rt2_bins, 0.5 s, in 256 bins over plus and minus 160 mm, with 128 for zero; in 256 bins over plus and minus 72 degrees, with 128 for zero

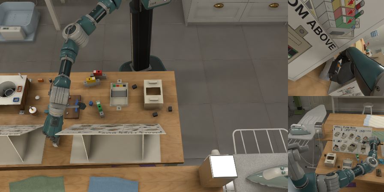R 566 -707 58, -13 -31 -94, 92 -39 0, 25, tips 15 18 124, 15 72 125, 6 44 71, -10 40 63, -21 39 56. Base. Camera 1096 -512 1172, -44 21 -87, 38 92 2

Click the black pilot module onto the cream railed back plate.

0 127 131 206 128 128 128 227 128 127 129 128 128 128 128 128 125 128 128 126 128 128 126 128 128 128
